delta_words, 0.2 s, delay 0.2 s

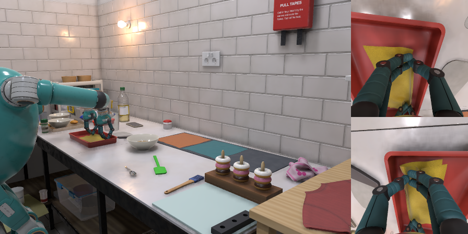R -416 454 1770, 10 99 10, -75 14 -65, 0, tips 0 -8 145, 12 4 146, -12 5 147. L -542 455 1912, 8 99 7, 75 -11 65, 0, tips 0 5 145, 12 -2 145, -12 -5 146. Base. Camera 1246, 0 19 98, 100 2 0

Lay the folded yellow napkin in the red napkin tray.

R left 3 up 2 near 2 open 15t500492501i500512501m500511499 L left 2 up 2 near 1 open 14t500512501i500486502m500490500
